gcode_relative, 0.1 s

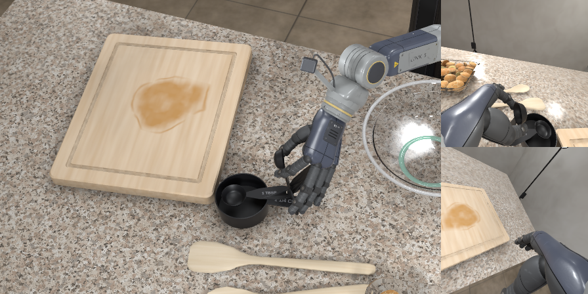R 592 2 256, 0 0 -100, 100 0 0, 96, tips 15 -12 123, 21 106 124, 4 106 125, -13 107 122, -28 104 102. L 625 575 139, 66 -24 -72, -36 -93 -2, 59, tips 21 -25 125, 22 -60 126, 4 -139 114, -16 -134 108, -36 -120 89. Camera 905 1315 1264, -14 -59 -80, -93 36 -11

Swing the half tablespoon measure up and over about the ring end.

T2 G91 G1 X-2.3 Y0.9 Z0.5 A-0.3 B-0.4 C0.0 S58.8
